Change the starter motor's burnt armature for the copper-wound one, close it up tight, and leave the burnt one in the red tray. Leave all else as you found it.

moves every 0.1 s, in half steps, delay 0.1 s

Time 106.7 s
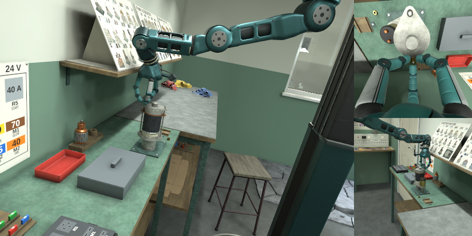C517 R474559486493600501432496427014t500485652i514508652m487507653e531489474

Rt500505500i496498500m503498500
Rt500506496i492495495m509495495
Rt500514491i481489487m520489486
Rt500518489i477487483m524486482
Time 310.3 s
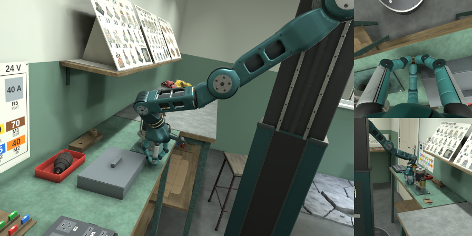C517 R493606452500600500418500443007t500489652i511506651m490506652e536520426

R491450516500476500500
R480442517500464500500
R468440514500454500500
R454440502500448500500
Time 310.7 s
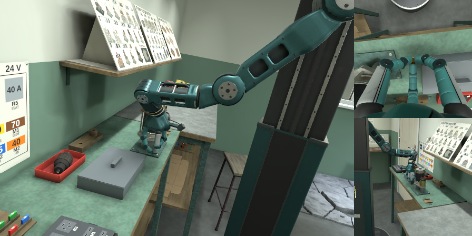C517 R489594455500600500434500425007t500489652i511506651m490506652e540523425

R443440491500446500500
R440438492502446501500
R447438497502446501500
R459440504500446500500
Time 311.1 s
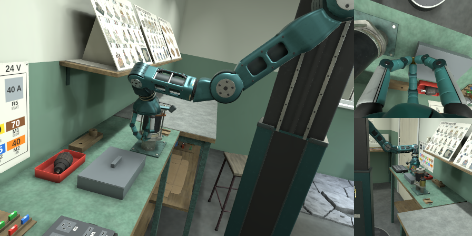C517 R478583454500600500464501407007t500489652i511506651m490506652e537521424

R475442513500446500500
R490438524499448502500
R500432530499452502500
R506422537500460500500
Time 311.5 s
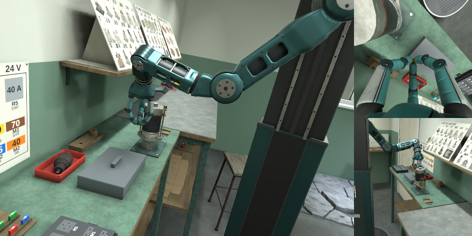C517 R473569457500600500503500400007t500489652i511506651m490506652e537521424

R507414544500466500500
R508422553500464500500
R505438559499460497500
R504464563500454500500
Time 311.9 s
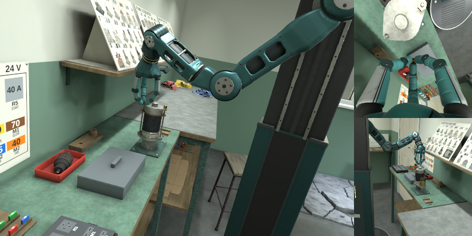C517 R475551469500600500534500406007t500489652i511506651m490506652e538520431

R499486563501450503500
R496506559502450505500
R492516553502454510500
R493520541502464510500
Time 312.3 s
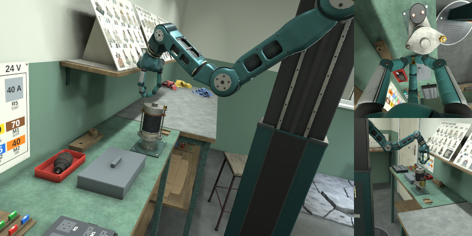C517 R474551482497600501565503424007t500489652i511506651m490506652e541520439

R497516527503476508500
R498508514
hold
hold
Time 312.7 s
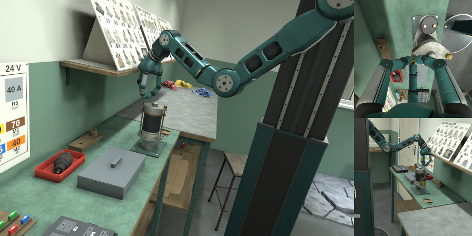C517 R473553486493600501573506432007t500489652i511506651m490506652e543520441

hold
R501502498
R501504498
R501506498500498500500
R501510498
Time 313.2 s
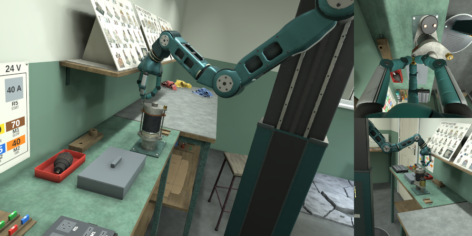C517 R473554486493600502573506432007t500489652i511506651m490506652e543521441

R501512498
R501512498
R500508500m520489487
R500506500
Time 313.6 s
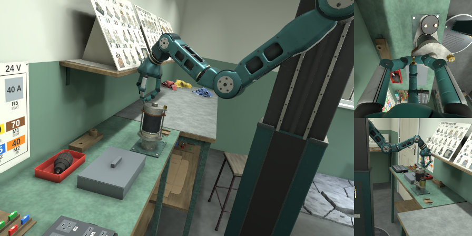C517 R473556485493600501573506432007t500489652i511506651m490506652e544521440

hold
hold
hold
R500504500
R500508500500504500500
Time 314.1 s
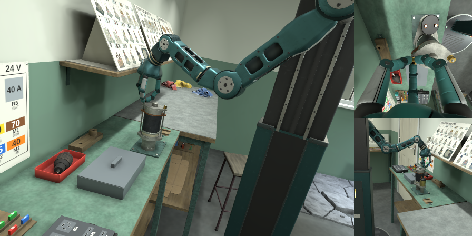C517 R473557485493600502573506432007t500489652i511506651m490506652e544521440

R502508501497524501500
R500504500496550500500
R501500498494578499500
R501500498493600501500
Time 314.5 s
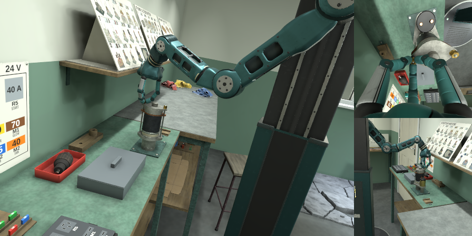C517 R473558486493600501554504416007t500489652i511506651m490506652e542521439

R501500498493612501500
R501500498494614499500
R499500497494614499500
R499500497494610499500
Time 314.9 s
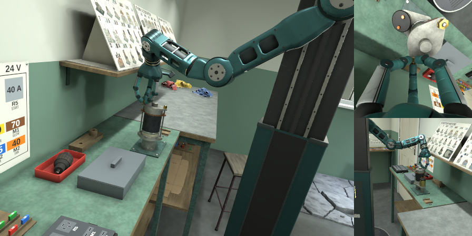C517 R473558486493600501466499406007t500489652i511506651m490506652e531510440

R499500497494600499500
R498500499493588501500
R498498499493572501500
R499498497496540500500
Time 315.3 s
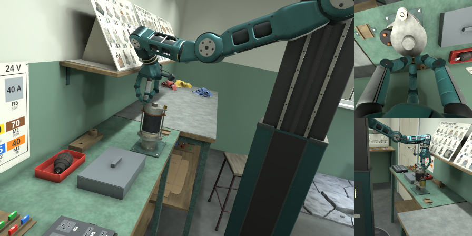C517 R473558486493600502416495447007t500489652i511506651m490506652e521493446

hold
hold
R499498497500494500500t500515492i483489489m518490489
R499496497500490500500t500507497i492495496m509495496
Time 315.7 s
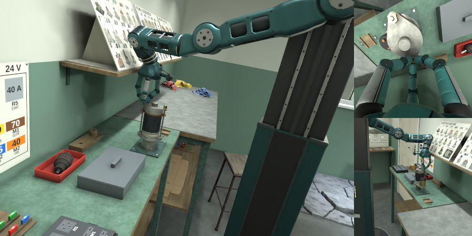C517 R474558486493600502413495451007t500489652i511506651m490506652e521491447

R499494497500490500500t500499500i500500501m500500499
R499494497500490500500t500499500i501500500m499500500
R499492497500478500500t500499499i501501499m499501499
R500492500502460501500t500499499i502501499m498501500
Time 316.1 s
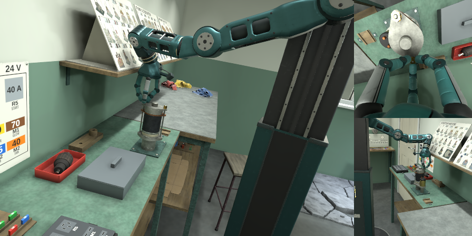C517 R473557485494600501419495441011t500486653i512507652m488507653e522495445

R500498500504430500500t500498499i503502500m497502500
R501500498507404499500t500494500i504503501m495503500
R501502498509392499500t500494500
R503502499509388499500
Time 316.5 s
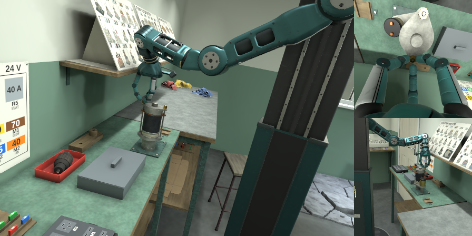C517 R473556485493600501461498408019t500482652i515509652m485509652e528506441

R504500502507388499500t500499500i502501500
R504500502507390499500
R502506501509390499500
R500510500508396501500
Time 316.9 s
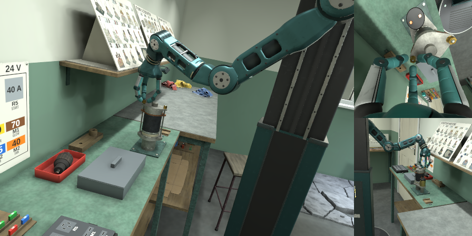C517 R473557485494600501550504413023t500480652i517510652m483510652e541520439

R501506503504434502500
R501502503502476501500
R500502500500496500500
hold
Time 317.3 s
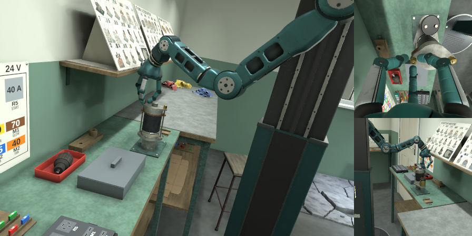C517 R473558486493600502573507432024t500480652i518510652m483510652e544522440

Rt500502500i498499500m502499500
Rt500504500i496498500m504498500
hold
Rt500504500i496498500m504498500
Rt500504500i496498500m504498500
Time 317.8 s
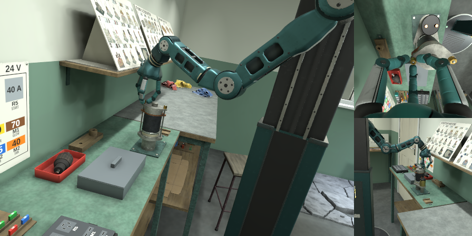C517 R473558485493600501573506432017t500483652i515509652m486508652e544522440

Ri496498500m504498500
Rt500504500i496498500m504497500
Rt500501500i498499499m502499499
Rt500508496i488493493m512493493
Rt500516490i478487484m522487484
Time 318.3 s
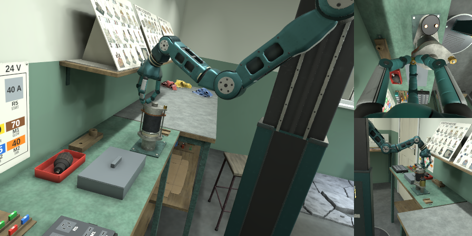C517 R473558485493600501573506432011t500486653i512507653m488507653e544522440

R500500500500504500500t500522486i472484478m528484478
R500498500498524499500
R501498498496550500500t500520488
R501498498495578502500i474485480
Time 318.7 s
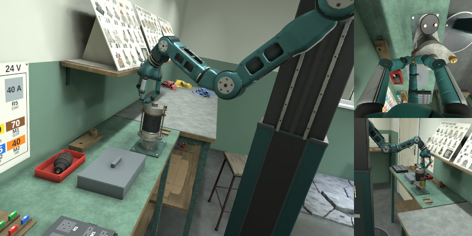C517 R473558485493600501568505427007t500489651i510506651m490506652e543521440

R501498498493600501500
R501498498494610499500
R501498498494612499500
R501498498494614499500
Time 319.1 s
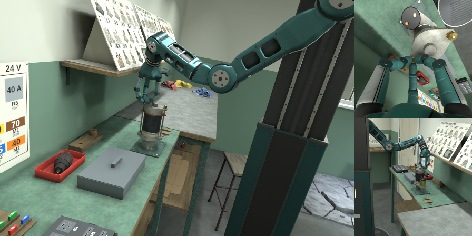C517 R473558486493600501507501400007t500489651i510506651m490506652e536516439

R501496498493612501500
R501496498493600501500
R498498499493588501500
R499496497494572499500
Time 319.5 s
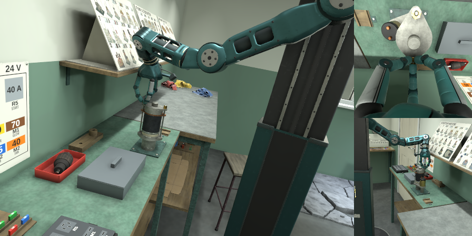C517 R473558486493600501433496426007t500489651i510506651m490506652e526502443

R501496498498540499500
hold
Rt500518489i475486482m525485481
Rt500514492i480489487m520488486
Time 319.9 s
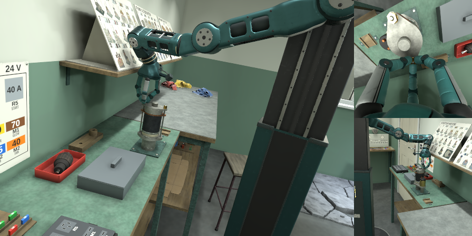C517 R473558486494600502413496452007t500489651i510506651m490506652e520490447

R501496498499498502500t500509496i488493493m513493493
R501496498499492502500t500502499i498499499m503499499
R501496498500488500500t500499500i501500500m500500499
R501494498500490500500t500499499m499500499
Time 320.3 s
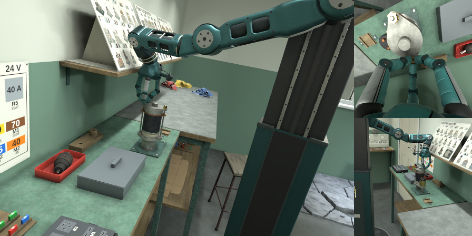C517 R473558486493600501414495449009t500488652i512507652m489506653e521493446

R498494499500488500500t500498499i501501499m499500499
R500494500503476499500t500498499i502501499m499501499
R500496500504452500500t500495500i504503500m495503500
R500500500504422500500t500495501i504503501
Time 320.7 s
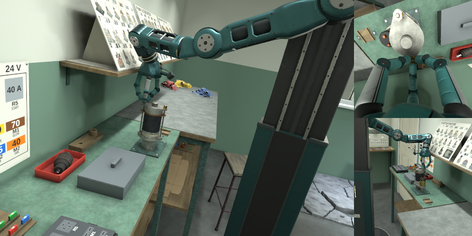C517 R473556485493600501423496436013t500485651i513507651m488507651e524499444

R501500498507400499500i504502501
R503500499509390499500t500498501m498501501
R503500499507388499500
R502500501507388499500
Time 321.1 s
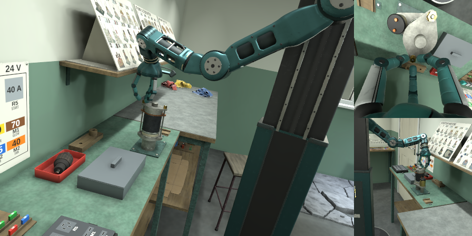C517 R473556485493600501476499403022t500480652i517510652m483510652e532511440

R502502501509388499500
R502508501509388499500
R502508501506406501500
R502504501504448502500
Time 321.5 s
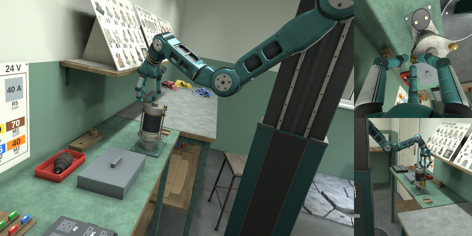C517 R473557485494600501556505417023t500480652i517510652m483510653e542520439

hold
R500502500
hold
Rt500504500i497498500m504498500
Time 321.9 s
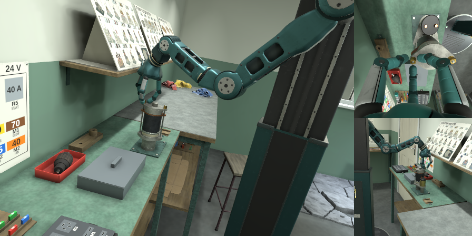C517 R473558485493600502573506432023t500480652i517510652m483510653e544522440

Ri496498500m505497500
Rt500504500
Rt500504500i496498500m505497499
Rt500504500i496498500m505497499
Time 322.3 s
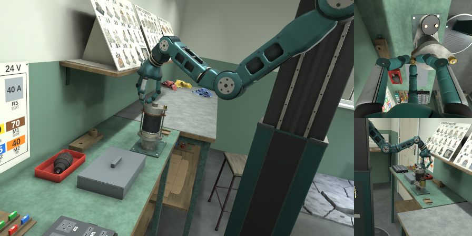C517 R473558485493600502573506432015t500484652i514508652m487508653e544522440

Rt500504500i496498500m501500500
Rt500502499i496498498m504498498
Rt500510494i485492491m515491491
Rt500516491i479488486m522487485
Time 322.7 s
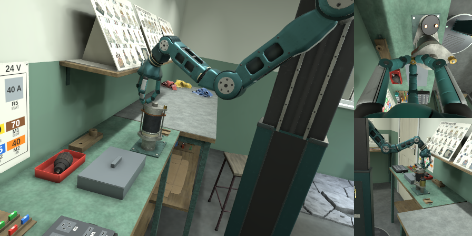C517 R473558485493600502573506432010t500487652i512507652m489506652e544522440

hold
R500498500500508500500t500514492i481489487m519489486
R500498500497530501500m519489487
R500498500496558500500
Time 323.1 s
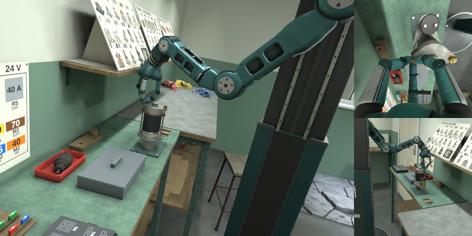C517 R473558485493600501566506425007t500488651i511506652m490506652e543522440

R501498498494586499500
R501498498493604501500t500515492i480489487m520488486
R500498500493612501500t500517490i478488484m523487483
R500498500494614499500t500519489i476486482m525485481
